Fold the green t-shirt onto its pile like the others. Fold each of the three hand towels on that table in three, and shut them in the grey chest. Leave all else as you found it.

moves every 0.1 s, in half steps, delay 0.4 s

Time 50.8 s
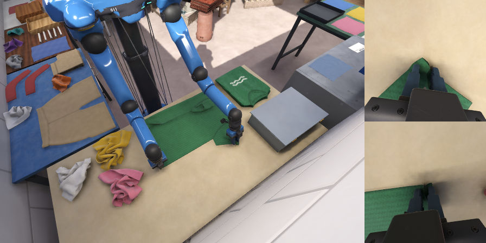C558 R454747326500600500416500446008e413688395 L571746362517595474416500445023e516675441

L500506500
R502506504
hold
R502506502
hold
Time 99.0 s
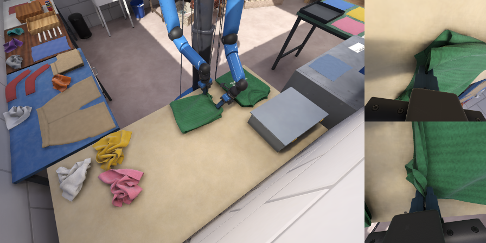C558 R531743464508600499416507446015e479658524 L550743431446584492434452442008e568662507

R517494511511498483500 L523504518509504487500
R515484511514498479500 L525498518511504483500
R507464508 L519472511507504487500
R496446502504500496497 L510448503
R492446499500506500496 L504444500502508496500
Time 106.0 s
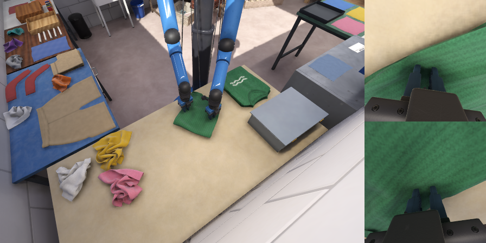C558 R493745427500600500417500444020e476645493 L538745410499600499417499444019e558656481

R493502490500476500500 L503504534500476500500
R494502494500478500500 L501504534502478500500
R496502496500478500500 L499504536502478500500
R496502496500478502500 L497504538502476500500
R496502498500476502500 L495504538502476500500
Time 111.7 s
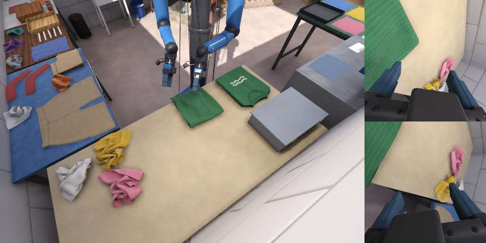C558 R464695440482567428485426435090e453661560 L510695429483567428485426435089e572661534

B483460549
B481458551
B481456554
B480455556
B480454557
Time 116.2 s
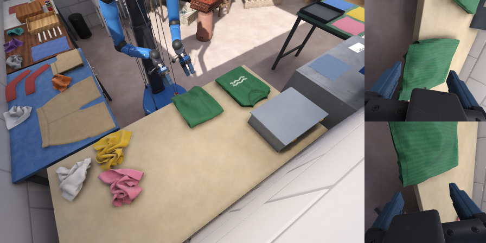C558 R464722467541567438537426444090e371688542 L504722493541567438537426444089e472688609

R490512505498500498500 L499512508498500498500
R483526509494500496500 L499524516494500496503
R475540510489500493500 L500538522489500493500
R473548508487498491504 L500548522487500491504
R478554506485498491500 L501554518485500491500
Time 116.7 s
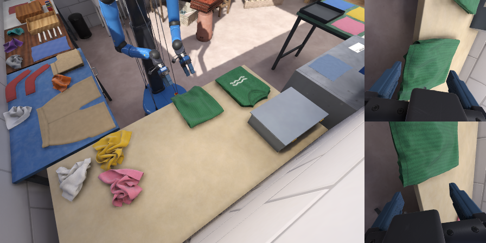C558 R464723467541566437537425445090e370687543 L504723494541566438537425445089e472687610

R486554503485500491500 L505554510485498491500
R498556496487500491500 L506558498487498491500
R505558490489500493500 L507560487489500493500
R511552483491500493500 L513554481492500495500
R516540479494500494500 L518542475494500494500
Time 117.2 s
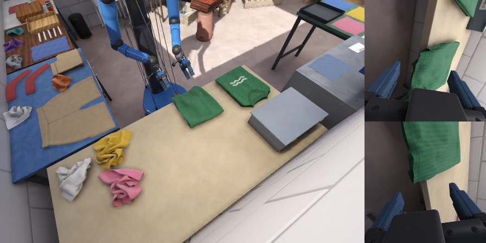C558 R458736469546555430531416455094e362685546 L505736499546555431531417455093e472686617

R522524470 L527526462
R525512460 L532512451
R529508456500500500500 L534506447
R529506456 L534506449
R525504462 L527504460
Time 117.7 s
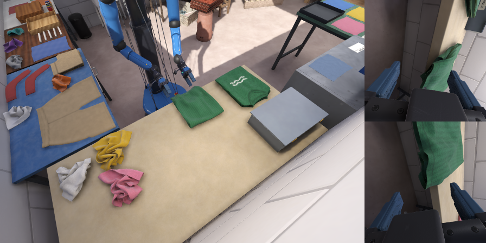C558 R462748463549547427526412461094e370687543 L509749492549547427526412461093e472688607

R518504473 L520504472
R509506487 L509504487
R502508498 L502506498
R500510502 L498512502
R500516502 L498516500
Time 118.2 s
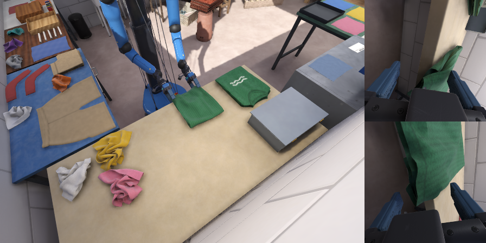C558 R469750453549547427526412461094e380689537 L517750480549547427526412461093e474689594

R500520500 L500518500
R500518500 L500516500
R500514500 L500514500
R500510500 L500510500
hold
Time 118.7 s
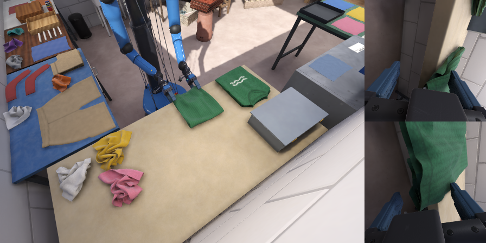C558 R469754452549547427526412461094e382689536 L517754480549547427526412461093e474689592

hold
R500502500
hold
hold
R498502502 L498502504
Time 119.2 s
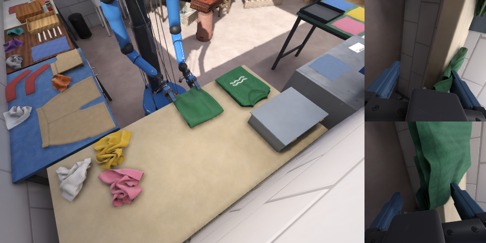C558 R469756452549547427526412461094e383689535 L517756480549547427526412461094e475689591

R498502502502500502500 L496502506502500502500
R496502504504500502500 L493502511504500504500
R494502506504500502500 L491502513506500504500
R495502508504500504500 L491502515
R495502510504500504500 L489502517504500504500
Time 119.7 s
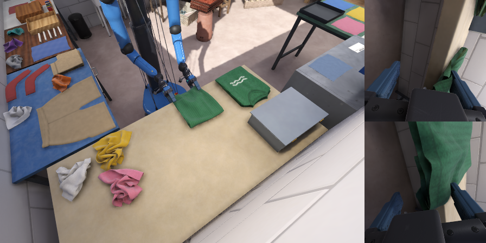C558 R469756453549547427526412461094e383689535 L517756480549547427526412461094e474689591

R495502508504500504500 L489502517504500504500
R494502506504500504500 L491502515504500502500
R494502506 L493502513504500502500
R496500504502500502500 L493502511
R498500502502500502500
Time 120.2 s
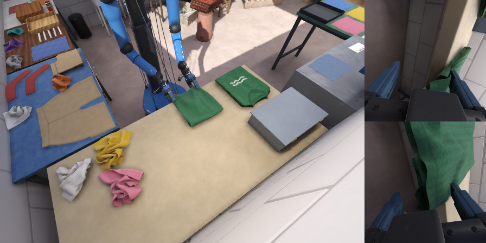C558 R468756455548551428528414458094e381689537 L515755484548551429529414458094e474689595

hold
hold
hold
hold
hold
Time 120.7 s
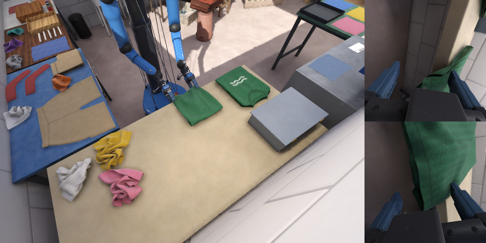C558 R467756456547553429529415456094e380689537 L513755486547552429529415457094e473689597

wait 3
R500500500500500500491 L500502500502500502491
R500496500 L502496500
R502490498502500502482 L502490498500500500482
R502488496 L502490496
R504488496500500500473 L504492496502500500483
R504492496 L504494496
R504494496500500500490 L504494496502500500490
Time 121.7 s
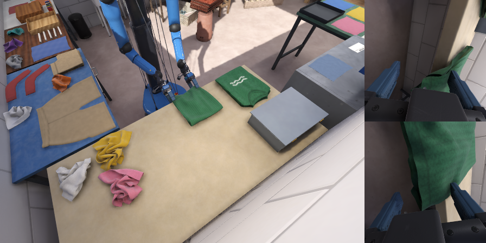C558 R467755455547553430530415456094e380689537 L513754485547553429530415456084e473689598

R504492494 L504492494
R504494494500500500490 L504496496500500500490
R504492494 L504494494
R504494496502500502490 L504494496502500502490
R504494496 L504492494
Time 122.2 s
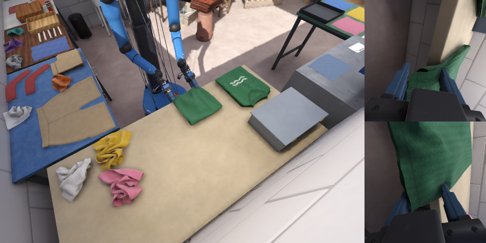C558 R467752454547553429529415456059e380689537 L514752484547553430529415456058e473689598

R504494496500500500490 L504496494502500500490
R504492494 L504494494500500500490
R504496496500500500490 L504496496500500500490
R506494496 L504494494500500500490
R504496496502500502490 L504496496502500500490
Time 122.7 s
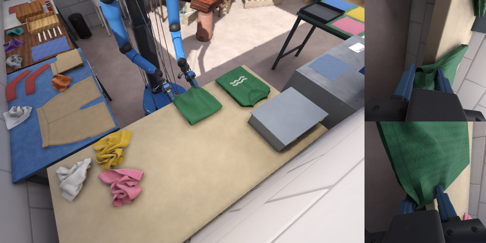C558 R468749453547553429529415456032e380689537 L515749483547553429530415456031e473689597

R504494494 L506494494
R502496496500500502492 L506496496502500500492
R502496496500500500492 L504496496500500502492
R500500498502500500494 L502500498502500502494
R500502498502500502494 L502500498502500500494
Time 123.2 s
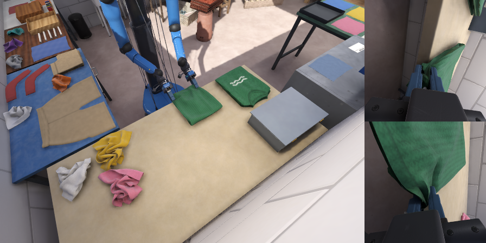C558 R469747452547553430529415456016e381689537 L516747482547553429529415456016e473689597

R500502498500500502495 L502502498500500500495
hold
R500504500
hold
hold
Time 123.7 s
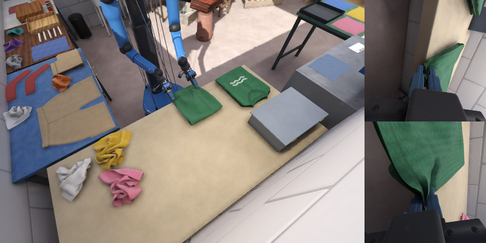C558 R470746451548553430529415456011e381689537 L516746481547553429530415456010e473689597

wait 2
R500490498 L502490500
R500474496 L504474500
R502458494 L504458500
R503446492 L502444500
R503440492 L504440498502500500500
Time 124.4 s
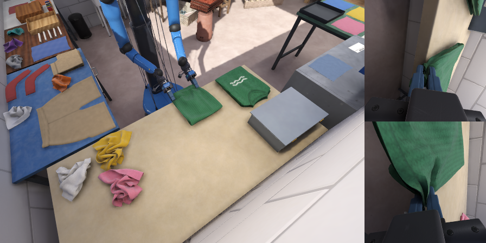C558 R470746451548553430529415456011e380689537 L516746481547553429530415456010e473689597

R505440490502500502500 L506440494
R507440487 L507440489502500502500
R509440487502500502500 L509442487
R509442487 L511442485502500500500
R509442487502500502500 L511442485502500500500
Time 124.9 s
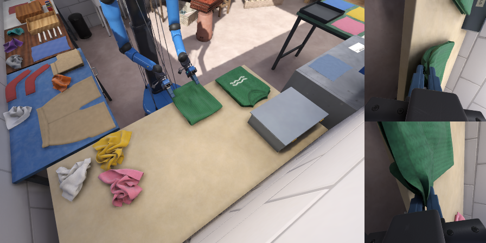C558 R470733450547554430530416456011e380689538 L517733481547554430530416455010e473689599

R507442487 L509442487502498502500
R507442487502502502500 L507442489502498502500
R509442487 L507442487504500502500
R509440487502500502500 L509440487
R507442487504500502500 L509442487502500502500
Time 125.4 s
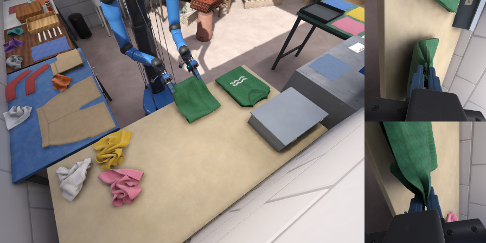C558 R473717446546556431532417454011e383689535 L520717477546556431531417454010e474689595

R507442489504500502500 L507442489502500502500
R505440492502500502500 L505440492504500502500
R504440494502500502500 L506440496
R502440498502500502500 L504440498502500502500
R500440500 L500440498
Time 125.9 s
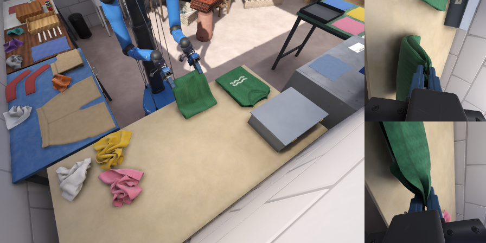C558 R475701443545559433532419451011e389688530 L522701474545558432533419452010e476688587

R500440500502500502500 L500440500
R500438498 L500440500502500502500
R500440500 L500440500
R498440502 L500438500
R496440504 L496440504
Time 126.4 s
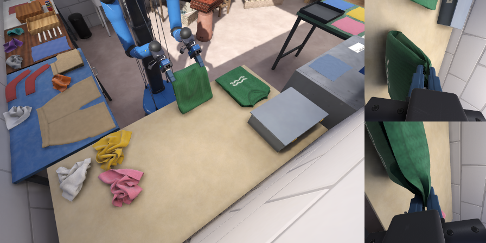C558 R475684442544560434534420450011e396687524 L522684473544560434534420450010e478687579

R495442508 L495442508
R495454510 L493454511
R495466508 L495466508
R496482504 L498482504
L500494502
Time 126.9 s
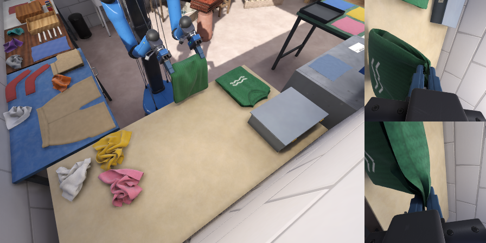C558 R475668442544561434534421449011e404685518 L522668474543561434534421449010e481685569

hold
hold
hold
hold
hold
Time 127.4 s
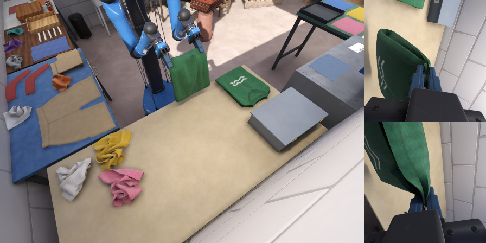C558 R474662444544561434534421449011e406684517 L521662475543561434534421449010e481684566

hold
hold
hold
hold
hold
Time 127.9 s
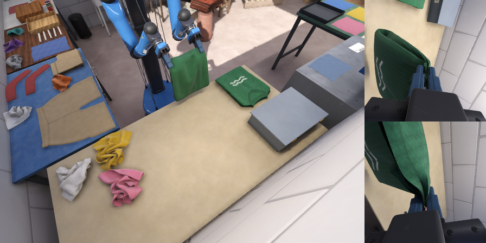C558 R474662444544561434534421449011e406684517 L521662475544561434534421449010e481684566

hold
hold
hold
hold
hold
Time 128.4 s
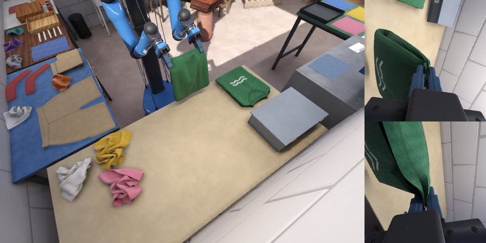C558 R474662444544561434534421449011e406684517 L521662475544561434534421449010e481684566

hold
hold
hold
B500502500
B500507500
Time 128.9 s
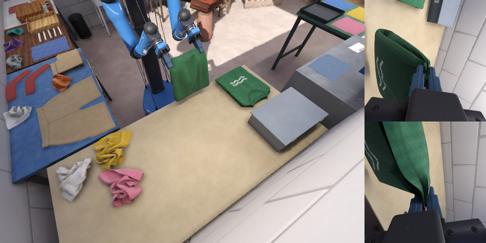C558 R474662444544561434534421449011e406684517 L521662475544561434534421449010e481684566

B500514500
B500522499
B500530499
B500536499
B501542498
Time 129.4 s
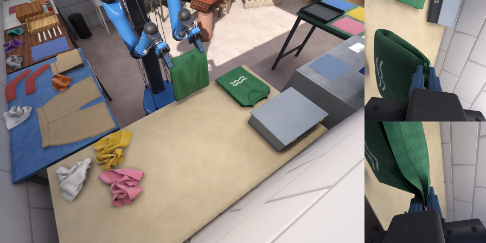C558 R475662444544561434534421449011e408684519 L522662476544561434534421449010e484684568

B501547498
B500552498
B500555498
B500558497
B500560497
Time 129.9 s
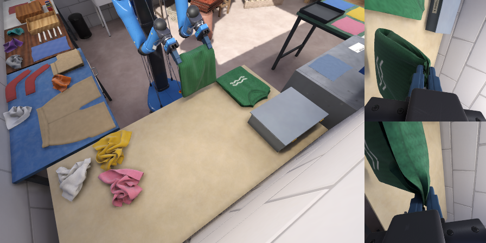C558 R489662453544561434534421449011e421684527 L536662485543561434534421449010e497684576

B500561498
B501561498
R500498500502500500500 B501560498
B501557497
R498500498 B500554498
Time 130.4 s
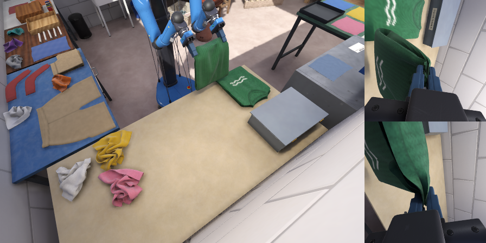C558 R516662472543561434533421449011e452684547 L564662502543561434534421449010e528684596

B500551498
B500546498
B500540498
B500534499
B500528499
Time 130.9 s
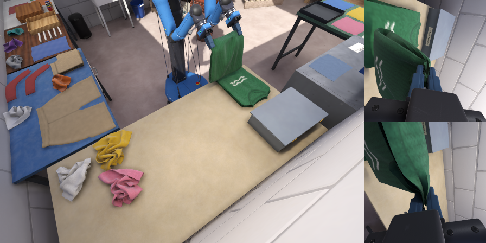C558 R543662488543562434533421448011e478684563 L590662518542562433533421448010e554684612

B500521499
B500513499
hold
hold
hold
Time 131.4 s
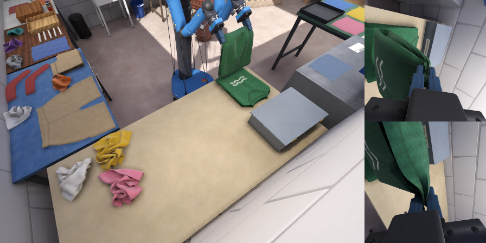C558 R558662498542562433533421448011e493684573 L606662528541561433533421448010e569684621

hold
hold
hold
hold
hold
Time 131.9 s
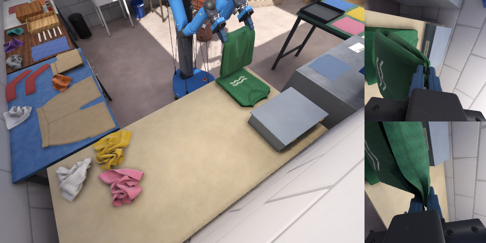C558 R559662498542562434533421448011e494684573 L607662528542561433533421448010e570684621

hold
R492502503 L492500505
R487504509498500498500 L487504509498500498500
R479506516 L479508514
R475510518496500498500 L475510518498500498500
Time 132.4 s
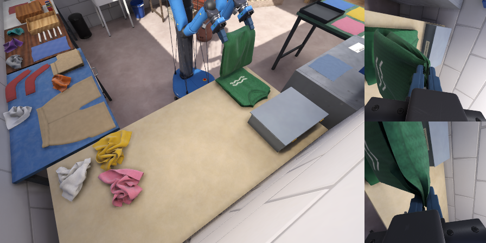C558 R560662499542562434533421448011e494684574 L608662529541561433533421448010e570684621

R477514516496500498500 L477514516496500498500
R479518514496502498500 L481516513496500496500
R485518509 L487518511
R492520507498500498500 L491520509
R496524506500500500500 L494524506
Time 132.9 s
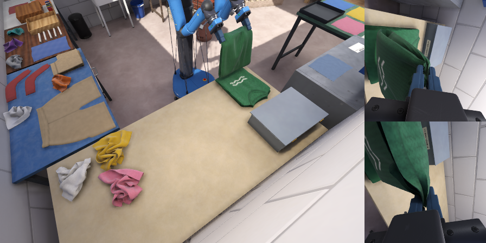C558 R555664502543560432532420449011e487686579 L603664532542560432532420449010e567686628

R496528506502500502500 L496528504502500502500
R496524504504500502500 L498524504
R498518500 L500516502504500502500
R504508494504500502500 L506508494504500502500
R509502483504500504500 L511502483504500504500
